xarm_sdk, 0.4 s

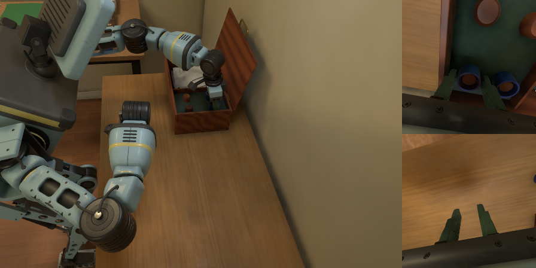R 391 -187 140, 0 0 -100, 1 100 0, 32. L 691 76 103, 13 0 -99, 2 100 0, 47. Base. Camera 407 -810 959, 18 64 -74, 98 -19 7
right.set_servo_cartesian([391.1, -186.7, 139.8, -179.9, -0.2, 179.2])
right.set_gripper_position(246)
left.set_servo_cartesian([690.8, 76.4, 103.1, 179.9, 7.5, 178.8])
left.set_gripper_position(363)
base.move(0.0, 0.0, 0.0)

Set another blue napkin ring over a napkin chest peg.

left.set_servo_cartesian([690.8, 76.4, 108.1, 179.9, 7.5, 178.8])
left.set_gripper_position(428)
base.move(0.0, -0.2, 0.0)
